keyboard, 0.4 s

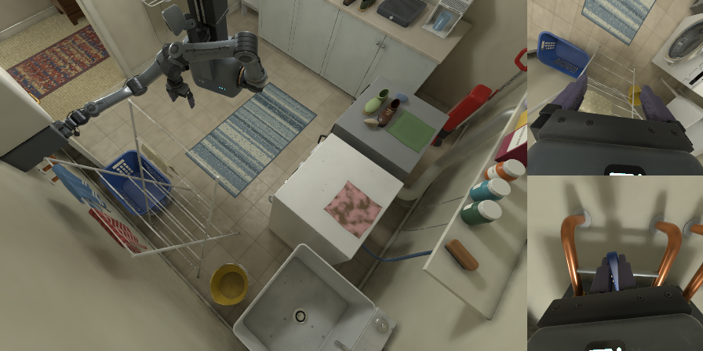R -1141 1228 736, -66 -1 -75, 72 26 -64, 16. L -371 1041 863, 0 100 0, 93 0 -37, 94. Base. Camera 2282, 3 91 41, 100 -3 0

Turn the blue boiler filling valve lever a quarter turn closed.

R> d8 f1 s7 k9 l11 x16
